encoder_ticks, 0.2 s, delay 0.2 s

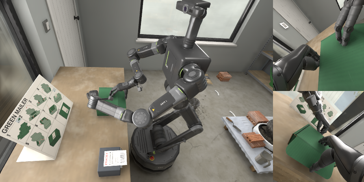R joints 57 26 -95 122 0 -91 91, 396 -16 873, 28 3 -96, 95 10 29, 96, tips 14 -10 124, 21 103 125, 4 106 125, -12 104 121, -28 101 104. L joints 55 20 -59 61 102 -51 -64, 561 3 862, 8 -34 -94, -21 91 -35, 0, tips 14 -43 124, 22 -51 126, 4 -49 125, -13 -51 122, -27 -53 109. Torso joints 333. Base. Camera 405 765 1624, -13 -74 -66, -99 10 9
2698,2344,965,3437,2048,1011,3086,96,14,-10,124,21,103,125,4,106,125,-12,104,121,-28,101,104,2674,2271,1377,2740,3206,1470,1321,0,14,-43,124,22,-51,126,4,-49,125,-13,-51,122,-27,-53,109,333,0,0,2048

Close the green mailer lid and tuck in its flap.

2654,2342,897,3434,1861,993,3133,96,16,-10,124,21,103,125,4,102,125,-12,104,121,-28,102,104,2673,2272,1377,2741,3205,1471,1321,0,16,-53,120,20,-43,123,4,-47,124,-13,-51,122,-27,-53,109,333,0,0,2048
